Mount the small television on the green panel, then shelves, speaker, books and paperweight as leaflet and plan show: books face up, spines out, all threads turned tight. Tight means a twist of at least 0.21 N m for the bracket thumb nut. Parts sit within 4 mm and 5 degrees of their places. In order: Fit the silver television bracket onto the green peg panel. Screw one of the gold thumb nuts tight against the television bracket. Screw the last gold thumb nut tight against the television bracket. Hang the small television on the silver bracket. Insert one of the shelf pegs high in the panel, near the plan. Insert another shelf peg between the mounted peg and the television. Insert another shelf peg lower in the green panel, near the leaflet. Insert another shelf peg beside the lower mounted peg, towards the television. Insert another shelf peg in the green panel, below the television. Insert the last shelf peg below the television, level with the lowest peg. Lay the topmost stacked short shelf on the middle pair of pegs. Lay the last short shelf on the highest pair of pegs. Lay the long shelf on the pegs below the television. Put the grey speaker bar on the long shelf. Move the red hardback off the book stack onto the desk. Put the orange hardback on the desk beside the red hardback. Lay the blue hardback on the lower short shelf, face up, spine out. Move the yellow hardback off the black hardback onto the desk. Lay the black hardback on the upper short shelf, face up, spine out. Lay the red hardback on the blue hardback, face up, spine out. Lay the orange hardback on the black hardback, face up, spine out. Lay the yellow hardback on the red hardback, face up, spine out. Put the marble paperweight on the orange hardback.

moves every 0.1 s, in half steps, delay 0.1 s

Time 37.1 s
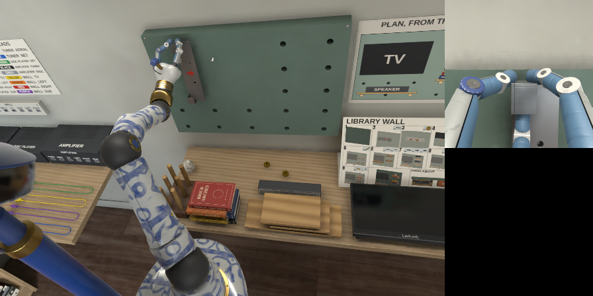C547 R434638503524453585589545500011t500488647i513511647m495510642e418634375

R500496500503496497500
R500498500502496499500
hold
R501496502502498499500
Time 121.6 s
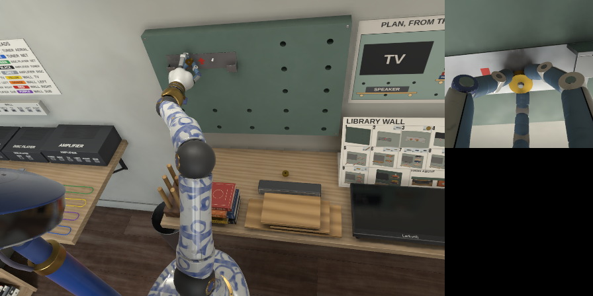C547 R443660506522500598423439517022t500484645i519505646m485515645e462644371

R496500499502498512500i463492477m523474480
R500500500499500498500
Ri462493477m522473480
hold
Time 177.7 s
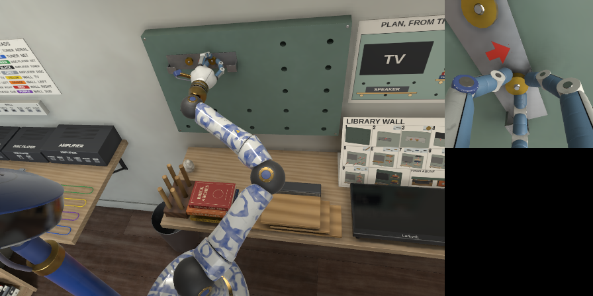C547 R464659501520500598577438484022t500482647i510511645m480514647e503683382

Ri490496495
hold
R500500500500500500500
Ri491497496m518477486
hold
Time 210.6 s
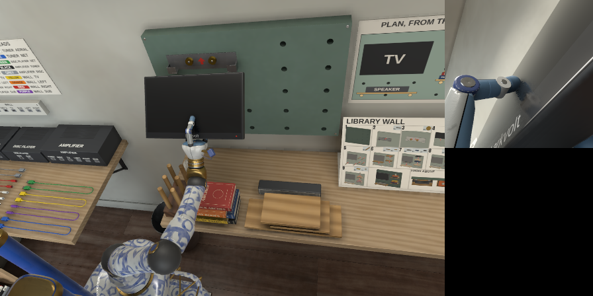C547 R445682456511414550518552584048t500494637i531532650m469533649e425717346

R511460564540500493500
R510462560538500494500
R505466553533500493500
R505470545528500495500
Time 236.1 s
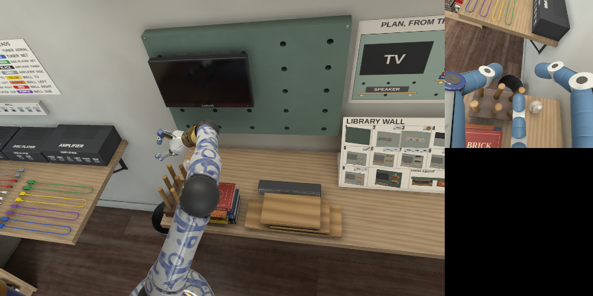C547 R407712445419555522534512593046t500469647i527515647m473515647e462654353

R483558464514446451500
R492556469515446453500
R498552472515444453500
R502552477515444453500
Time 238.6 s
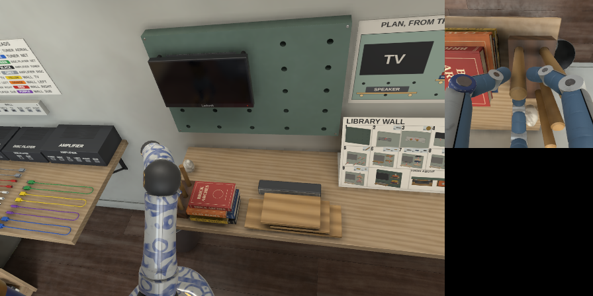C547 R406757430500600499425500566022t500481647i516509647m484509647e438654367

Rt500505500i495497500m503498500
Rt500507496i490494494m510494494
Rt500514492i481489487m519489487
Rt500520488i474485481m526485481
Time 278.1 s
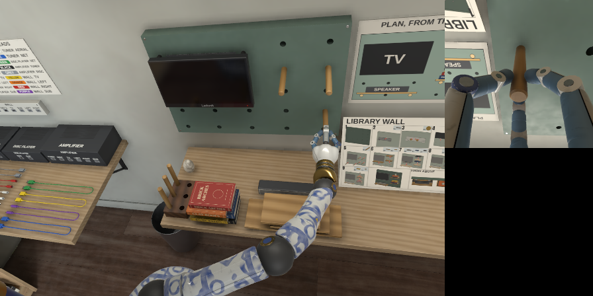C547 R560723457522496597415450517017t500484645i514509646m486508647e502700333

Rt500497500i502501500m498502500
Rt500490501i509505500m489506500
Rt500488501i513508500m488507500
Ri509506501
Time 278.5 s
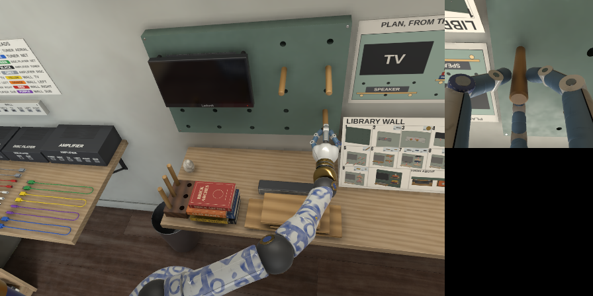C547 R561723458522496597415450517025t500479646i518510646m483510646e502700334

Rm495503500
Rt500498500
hold
R495498485
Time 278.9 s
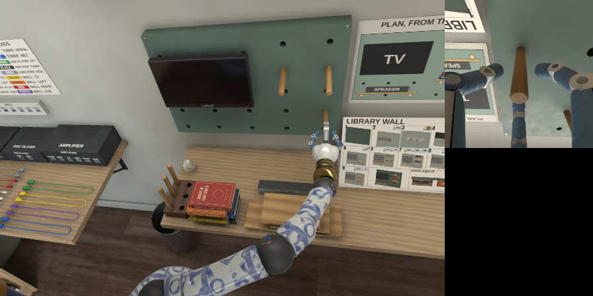C547 R561723458522496597415450517046t500470646i527516647m473515646e502700334

R490500460
R485498441498500501500
R480498434
R458490445486498502500e491448434
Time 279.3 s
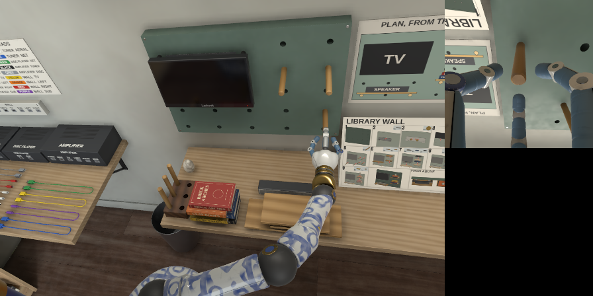C547 R558723449523497597415450518046t500469646i527516647m473515646e503697325

R427482464470498507500e472410445
R403480477460500510500
R391486485458500509500
R388492489460498508500
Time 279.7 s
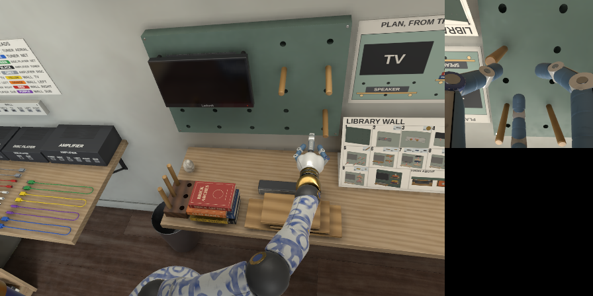C547 R542720441522519596418451529046t500469646i527516647m473516646e497680314

R386496492461498507500
R385500495464498508500
R384502498464500508500
R386504499466500507500
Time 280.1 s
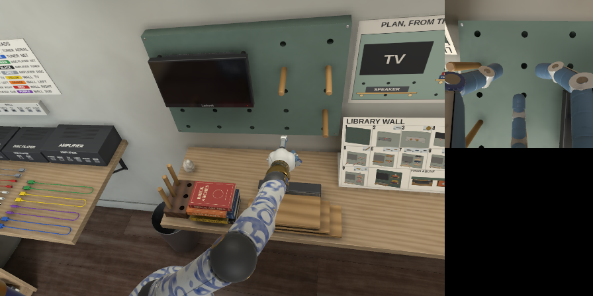C547 R518720439520544587421455541046t500469646i527516647m473516646e482658315

R385506499468498507500
R387508500468500507500
R387508500468500507500
R388510502469500508500e479490521
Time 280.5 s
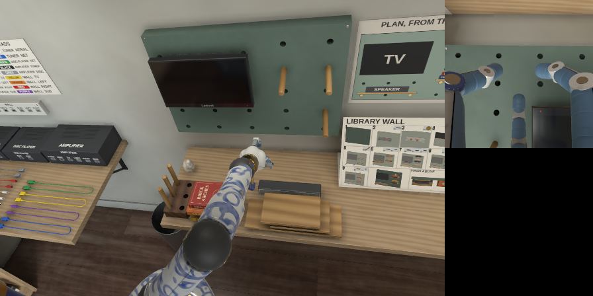C547 R494722438518564574423462551046t500469646i527516647m473516646e470648318

R390510501469500508500
R388512502470500507500
R387512505470498507500
R391512503470500507500
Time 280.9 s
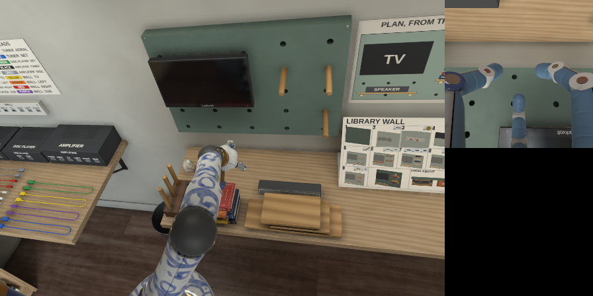C547 R469725438514580558424470558046t500469646i527516647m473516646e464645324

R393514502470500507500e488506559
R391516503469500508500e492514568
R392520505469500508500e490520576
R392520505468500507500e485524580
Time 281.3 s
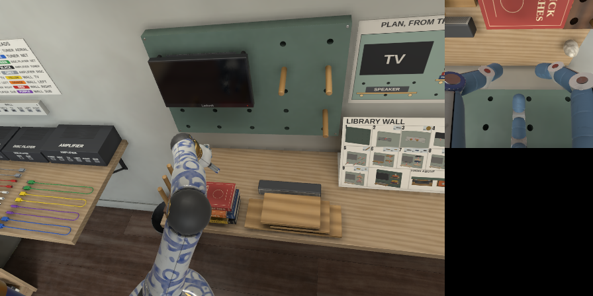C547 R445729438509592539426480564046t500469646i527516647m473516646e460646337

R391522503468500507500e483530586
R393524504469500508500
R395526503467500509500
R397528502470500507500
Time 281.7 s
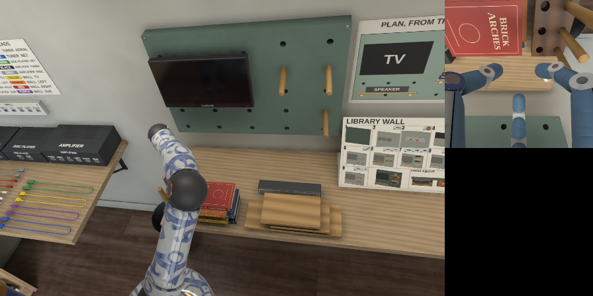C547 R422734438503599515427492568046t500469646i527516647m473516646e456652355

R401532501478500504500
R412532497486500504500e464534555
R425528496e471524536
R441524497e475514523
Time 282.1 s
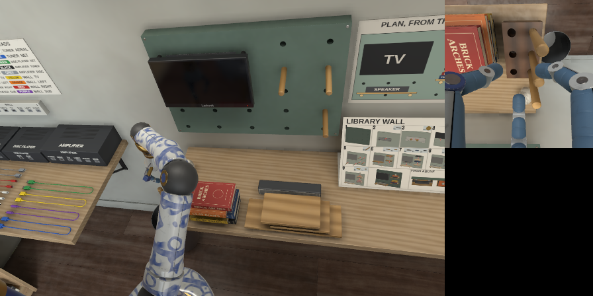C547 R401741437500600500427500568046t500469646i527516647m473516646e447661371

R454520495
R471514496
R488506499
hold
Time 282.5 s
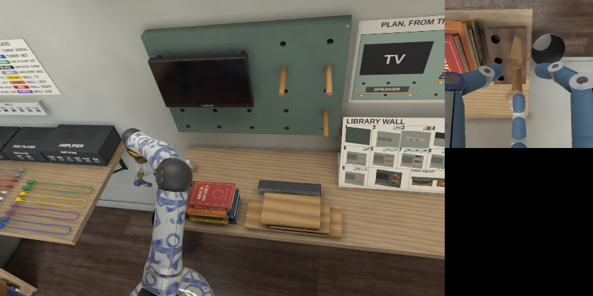C547 R392745436500600500427500568046t500469646i527516647m473516646e443663375

hold
R501500497500498500500
R502510486
R504518476
R504512480
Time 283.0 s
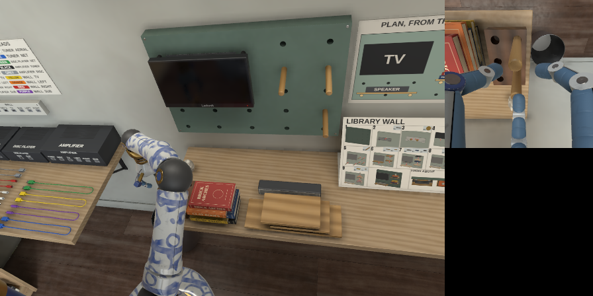C547 R392746435500600500426500567046t500469646i527516647m473516646e443662374

R501504493
hold
hold
R500518500t500502500i497498500m502499500
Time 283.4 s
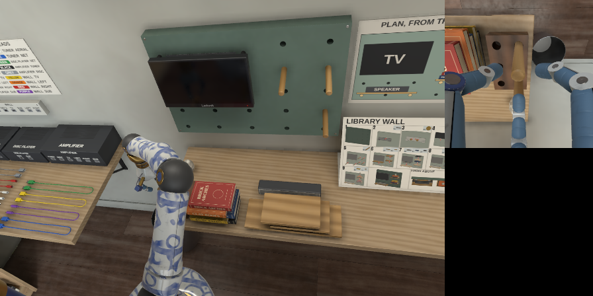C547 R393748433500600500426500567046t500469646i527516647m473516646e444662373

R500538500t500504500i496497500m504498500
R500542500t500504500i495497500
R500534500t500504500i495497500m504498500
R502520499t500504500i495497500m504498500
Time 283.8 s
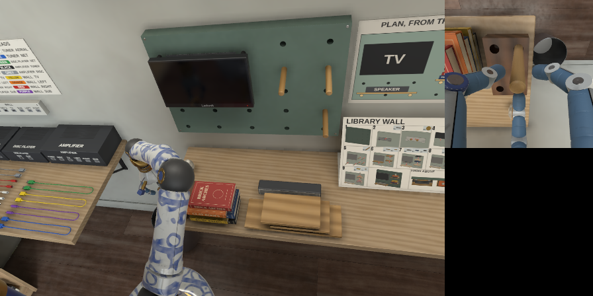C547 R393755433500600500426500568038t500473646i523513647m476514646e443664375

Rt500504500i495497500m504498500
Rt500504500i495497500m504498500
Rt500504500i495497499m504497500
Rt500504500i495497499m504497500
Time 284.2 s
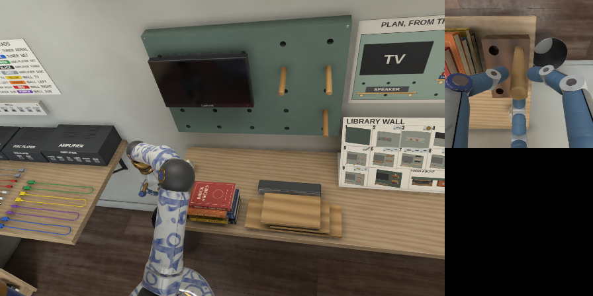C547 R393756433500600500426500568027t500478646i517510647m481512646e444665376

Rt500504500i495497500m504497500
Rt500504500m504498500
Rt500504500i496498500m504498500
Rt500501500i499499499m501499499
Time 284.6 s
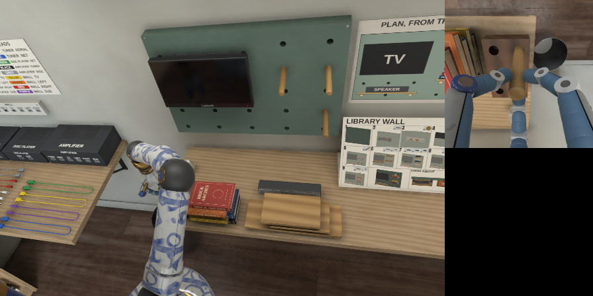C547 R393756433500600500426500568018t500482647i513508647m485509647e444665376

Rt500507496i489494493m510494494
Rt500515492i481488487m519489488
Rt500519489i476486482m524486483
Ri477486484m524487484
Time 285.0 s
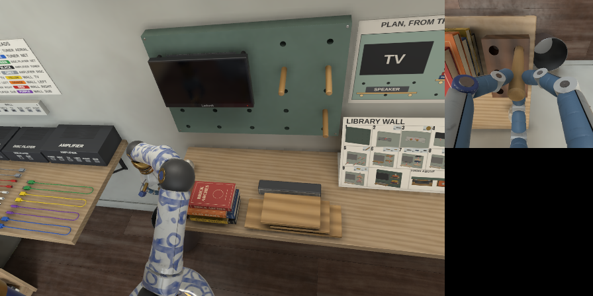C547 R393756433500600500426500568014t500484646i511506646m486508646e444665376

Ri478487484
R500496500m523487485
R500476500
R500450500e503486488
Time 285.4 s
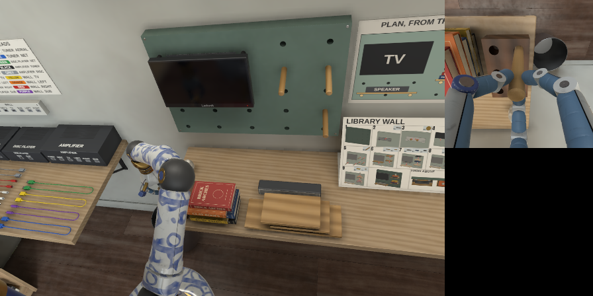C547 R393756433500600500426500568013t500484645i510506645m486508645e444664376

R500432500e503482483
R505426502
R525422506
R552420511
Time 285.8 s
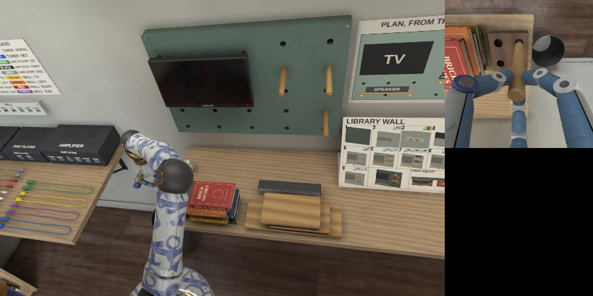C547 R394741433500600500426499567013t500484645i510506645m486508645e444660372

R572428508
R588438503499500498500e535484466
R597448498
R602456496501500497500
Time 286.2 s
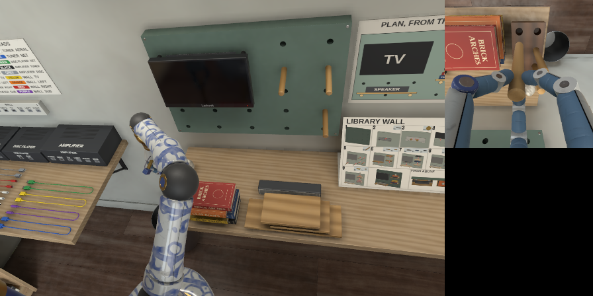C547 R410726434500600501426499567013t500484645i510506645m486508645e449655364

R605462492510500498500
R606468490520500495500e535472426
R607472487528500493500e530468410
R607476487534500493500e521466399
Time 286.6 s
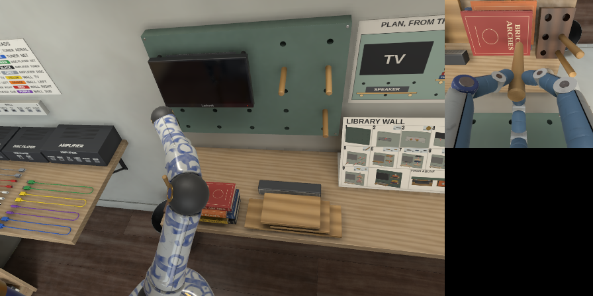C547 R433718433502599511426494567013t500484645i510506645m486508645e457651351

R607478487538500491500e515472397
R608482489538498491500
R608486491536498492500
R608490491538500491500
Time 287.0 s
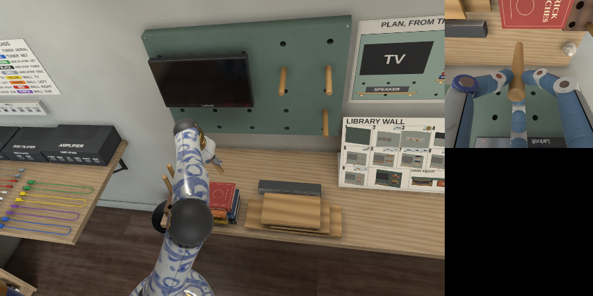C547 R457714432507592539425480563013t500484645i510506645m486508645e461645330

R609494492540500492500
R610496494540500492500
R610500499540500492500
R608504504542500491500
